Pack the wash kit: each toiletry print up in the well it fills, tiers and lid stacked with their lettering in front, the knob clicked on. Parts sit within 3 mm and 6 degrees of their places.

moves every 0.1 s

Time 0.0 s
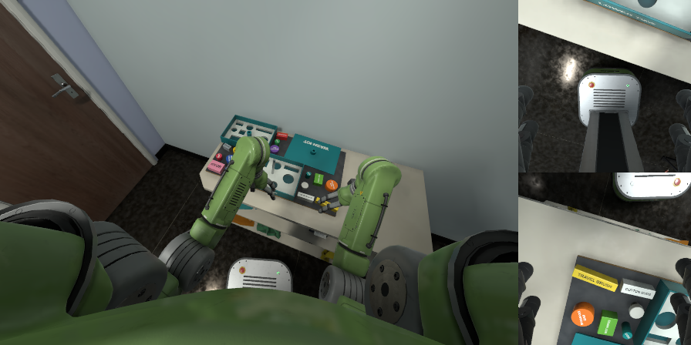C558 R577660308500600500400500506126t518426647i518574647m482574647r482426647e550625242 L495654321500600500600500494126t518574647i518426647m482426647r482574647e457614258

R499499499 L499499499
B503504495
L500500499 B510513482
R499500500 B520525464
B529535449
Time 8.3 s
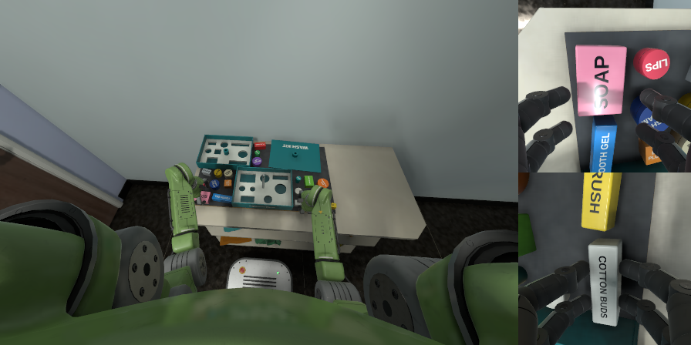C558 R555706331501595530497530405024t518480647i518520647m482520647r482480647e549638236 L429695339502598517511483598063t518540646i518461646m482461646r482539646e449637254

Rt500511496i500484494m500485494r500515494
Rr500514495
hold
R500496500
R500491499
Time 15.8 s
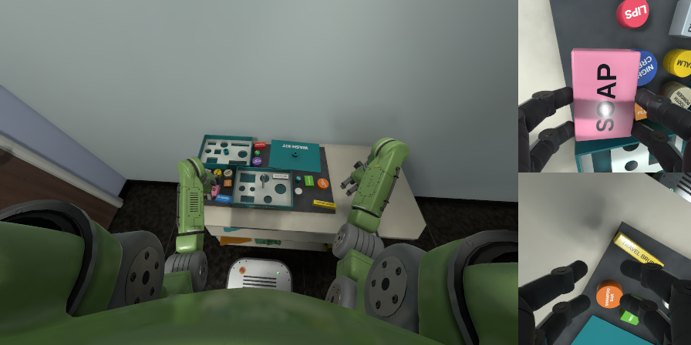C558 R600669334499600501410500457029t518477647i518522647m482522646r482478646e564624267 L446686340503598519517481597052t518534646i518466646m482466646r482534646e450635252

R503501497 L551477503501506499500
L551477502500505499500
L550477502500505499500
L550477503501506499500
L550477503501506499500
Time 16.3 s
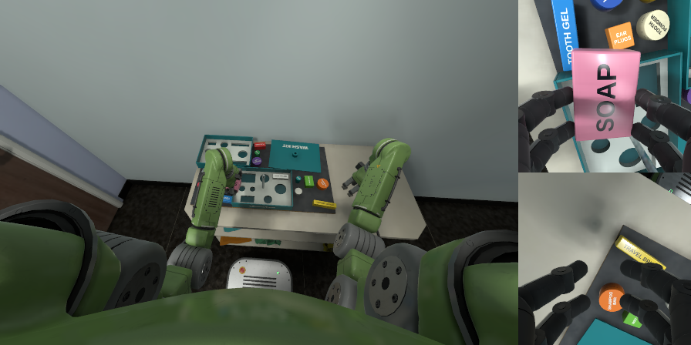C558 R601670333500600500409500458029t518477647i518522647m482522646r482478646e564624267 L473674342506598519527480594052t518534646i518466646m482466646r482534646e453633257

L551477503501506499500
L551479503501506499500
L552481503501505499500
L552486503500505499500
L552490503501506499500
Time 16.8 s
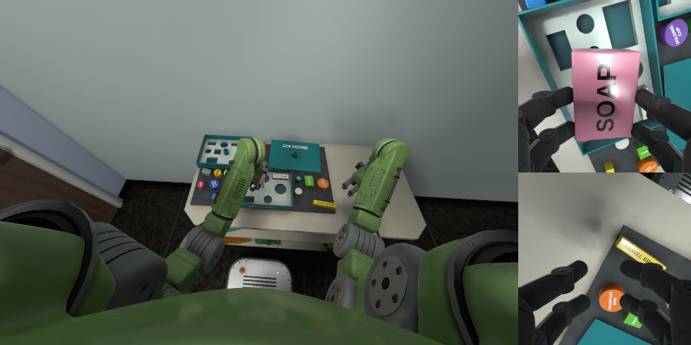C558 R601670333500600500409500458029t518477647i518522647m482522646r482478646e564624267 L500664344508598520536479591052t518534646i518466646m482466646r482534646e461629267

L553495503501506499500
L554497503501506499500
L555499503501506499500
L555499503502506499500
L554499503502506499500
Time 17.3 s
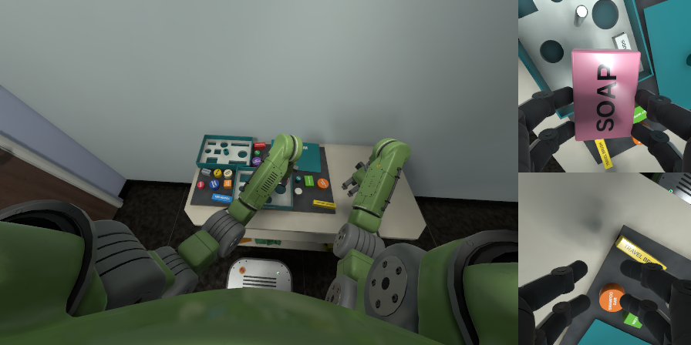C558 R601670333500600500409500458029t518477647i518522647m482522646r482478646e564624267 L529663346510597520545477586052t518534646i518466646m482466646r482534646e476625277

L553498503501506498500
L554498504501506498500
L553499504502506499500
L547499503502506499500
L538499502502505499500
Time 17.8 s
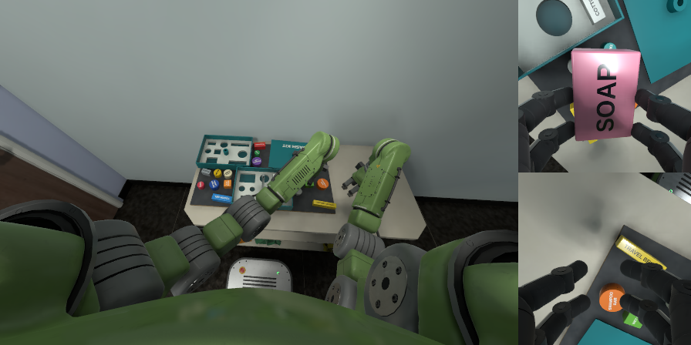C558 R601670333500600500409500458029t518477647i518522647m482522646r482478646e564624267 L557663348513597520554476580052t518534646i518466646m482466646r482534646e492616284

L526498502
L515499501501502498500
L506499500
hold
hold
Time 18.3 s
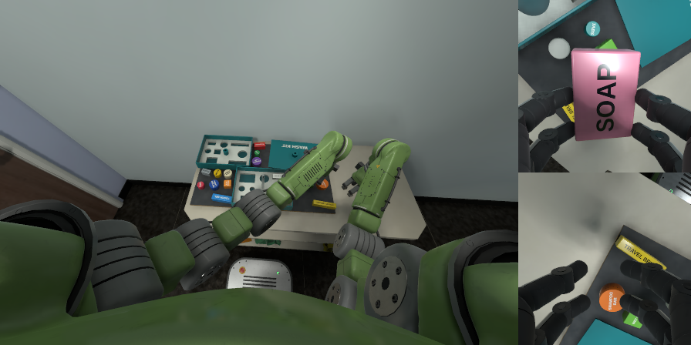C558 R600670333500600500409500458029t518477647i518522647m482522646r482478646e564624267 L566663349515597521557474578052t518534646i518466646m482466646r482534646e498612286

hold
hold
hold
L498498500
R498498499
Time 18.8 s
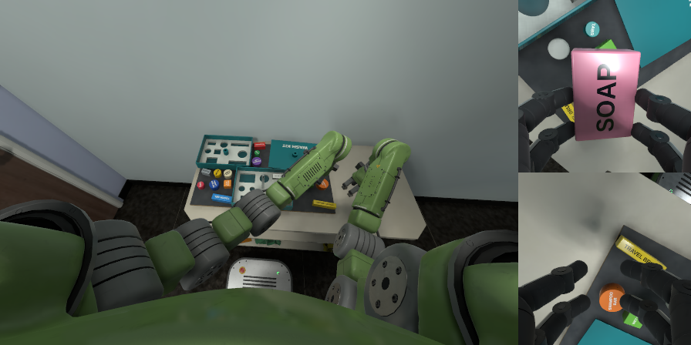C558 R601670333500600500409500458029t518477647i518522647m482522646r482478646e564624267 L566663349515597521556474578052t518534646i518466646m482466646r482534646e497612286

hold
R498499499 L498499499
hold
hold
B500500503
B500501513
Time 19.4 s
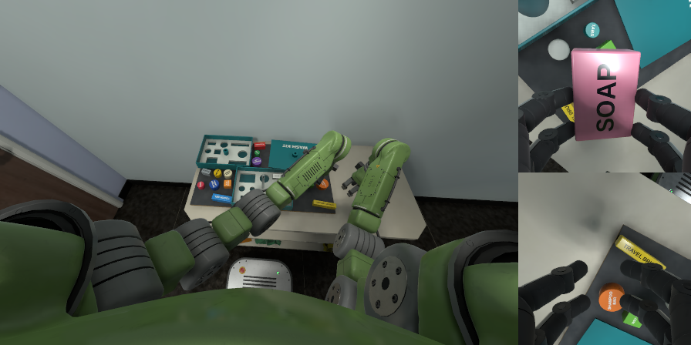C558 R600670333500600500409500458029t518477647i518522647m482522646r482478646e563624267 L566663350515597521556474578052t518534646i518466646m482466646r482534646e497613286

B500501527
B501501541
L497498500500500500500 B501501553
B501502563
B501502571
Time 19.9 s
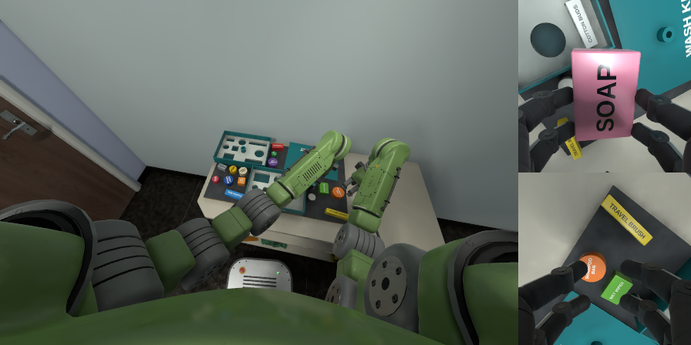C558 R600670333500600500409500458029t518477647i518522647m482522646r482478646e563624267 L565663350515597521557474578052t518534646i518466646m482466646r482534646e497612287

B501502575
B500502577
B500503575
B501502570
B501502563
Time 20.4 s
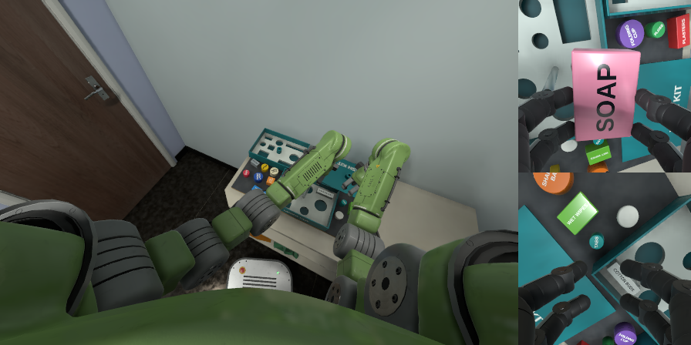C558 R600670333500600500409500458029t518477647i518522647m482522646r482478646e564624267 L566663350515597521557474578052t518534646i518466646m482466646r482534646e498612287

B501501553
B500501541
B500501527
B500501513
L499498497
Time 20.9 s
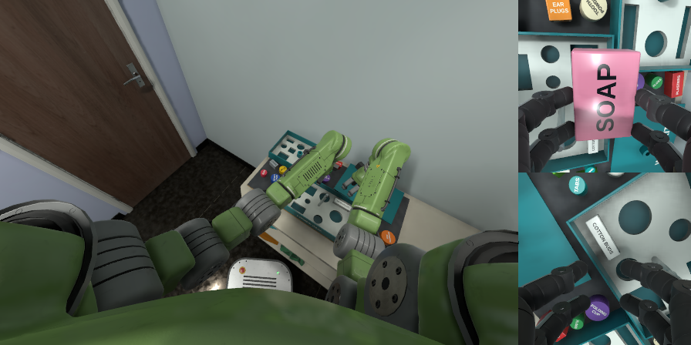C558 R601670333500600500409500458029t518477647i518522647m482522646r482478646e564624267 L566663349515597521557474578052t518534646i518466646m482466646r482534646e498612286

hold
hold
hold
hold
hold
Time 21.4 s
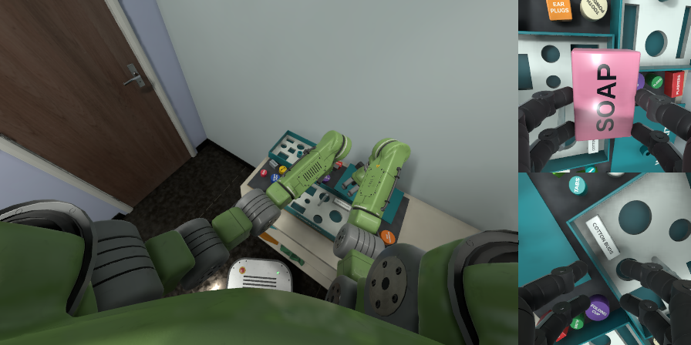C558 R600670333500600500409500458029t518477647i518522647m482522646r482478646e563624267 L566663349515597521557474578052t518534646i518466646m482466646r482534646e497612286

hold
hold
hold
R499502499e501503501 L499502499e501502501
R499509499e501510501 L499509499e501509501
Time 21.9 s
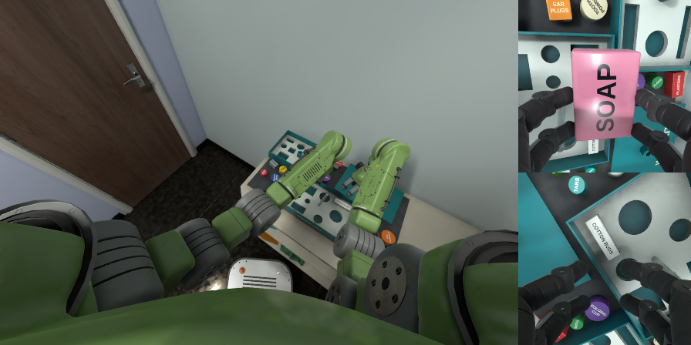C558 R600670333500600500409500458029t518477647i518522647m482522646r482478646e564623267 L566663350515597521557474578052t518534646i518466646m482466646r482534646e497612287

R499518499e501518501 L498517499e501517501
R499524499e501523501 L498523499e500522501
R499526499e500525501 L499526499e500523501
R499525499e500525501 L499525499e501523501
R499522499e501524501 L499522499e501523501
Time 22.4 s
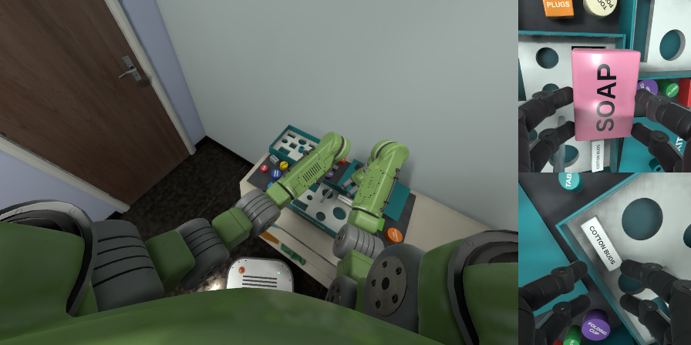C558 R600671333500600500409500458029t518477647i518522647m482522646r482478646e563623267 L566665350515597521557474578052t518534646i518466646m482466646r482534646e497611286

R499522499e501523501 L499521498e501523501
R499519499e501522502 L499519498e501521501
R498513499e501518502 L499513499e501518501
hold
R499500499
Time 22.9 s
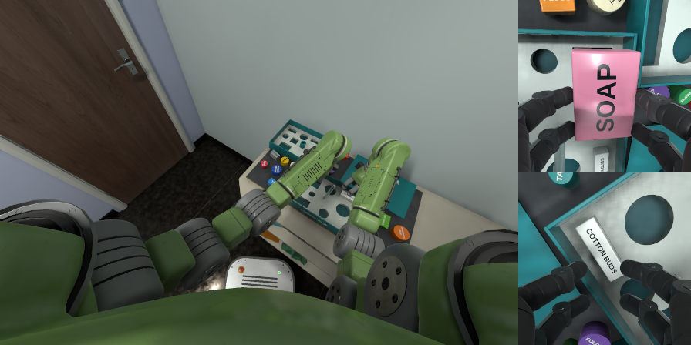C558 R600669333500600500409500458029t518477647i518522647m482522646r482478646e563624267 L566663350515597521557474578052t518534646i518466646m482466646r482534646e497613286

hold
hold
hold
L500506499
L501514498
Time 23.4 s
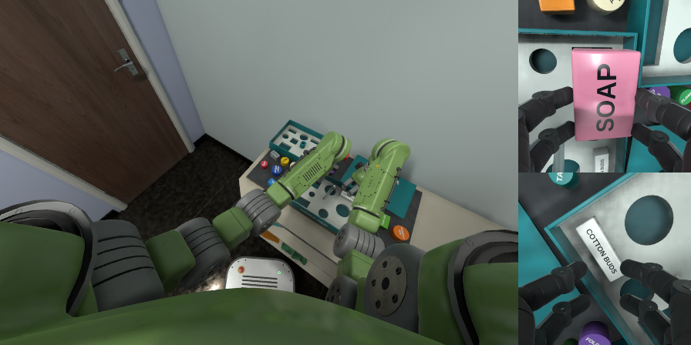C558 R600670333500600500409500458029t518477647i518522647m482522646r482478646e564624267 L566665350515597521557474578052t518534646i518466646m482466646r482534646e498613287

L501523498
L501526498500500500500
L501521498
L500513498
L499506499
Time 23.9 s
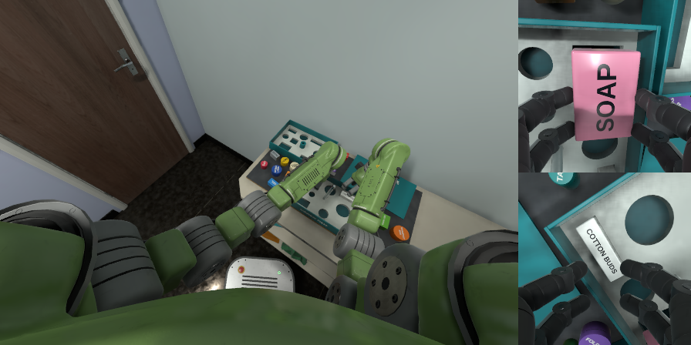C558 R600670333500600500409500458029t518477647i518522647m482522646r482478646e564624267 L567676349515597521557475578052t518534646i518466646m482466646r482534646e498615286

hold
L499498499
hold
hold
hold
L499498498
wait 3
L499500499
L499501500
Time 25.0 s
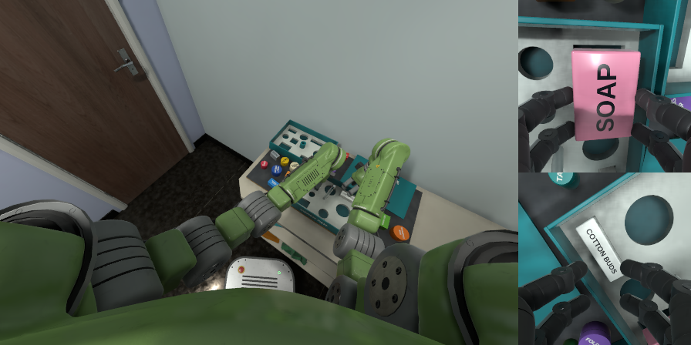C558 R600670333500600500409500458029t518477647i518522647m482522646r482478646e564624267 L567677349515597521557475578052t518534646i518466646m482466646r482534646e498615286

L499503501
L499505501
L499506500
L499506499
L498505499
